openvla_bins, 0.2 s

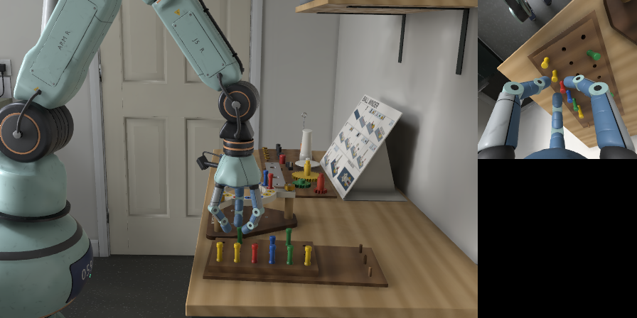R -4 133 1016, -2 96 26, 90 -10 42, 25, tips 0 -21 146, 18 10 147, -18 10 146. Base. Camera 485, 2 -97 -25

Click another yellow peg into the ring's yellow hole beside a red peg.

128 141 126 128 133 130 46 128 128 128 128 128 128 128 128 128 128 128 128
